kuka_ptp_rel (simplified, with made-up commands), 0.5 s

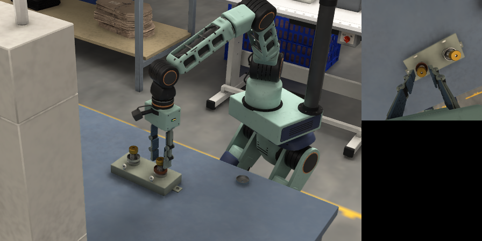R joints -37 36 -36 86 22 65 170, 564 128 92, 1 0 -100, 14 -99 0, 45. Torso joints 322. Base. Camera 1388 1325 1068, -52 -69 -50, -81 58 3

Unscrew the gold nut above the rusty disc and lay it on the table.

PTP_REL {A1 0.06, A2 0.07, A3 0.09, A4 0.05, A5 0.04, A6 -0.12, A7 0.02}
GRIP(18.7)
